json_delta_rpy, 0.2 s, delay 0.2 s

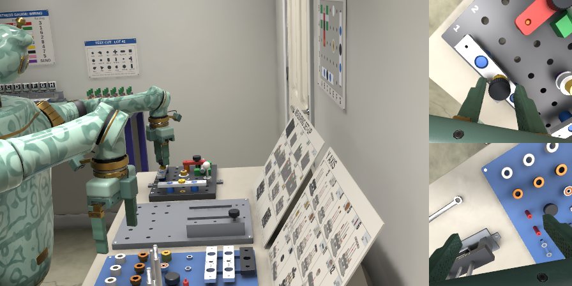R 447 -239 168, 0 0 -100, 17 99 0, 110. L 342 549 63, 0 0 -100, 68 -74 0, 37. Base. Camera 785 -1147 599, -15 95 -27, 99 14 -6

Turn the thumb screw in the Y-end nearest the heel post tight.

{"left": {"position": {"x": -0.3, "y": -0.2, "z": 0.0}, "rotation": {"roll": 0.0, "pitch": 0.0, "yaw": 23.6}}}
